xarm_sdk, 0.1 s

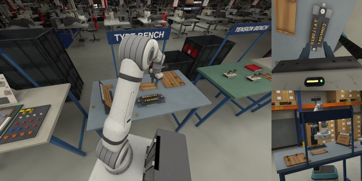R -76 -540 227, 0 0 -100, -69 72 0, 40. Base. Head -77 46. Camera -58 72 747, 16 -68 -72, -97 -23 0
arm.set_servo_cartesian([-75.5, -539.7, 227.4, -179.9, -0.3, -136.1])
arm.set_gripper_position(308)
base.move(0.0, 0.0, 0.0)
head.move(-76.6, 45.9)

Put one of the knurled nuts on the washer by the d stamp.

arm.set_servo_cartesian([-16.4, -515.7, 227.3, -179.8, 0.0, -126.1])
base.move(-0.1, 0.0, 0.0)
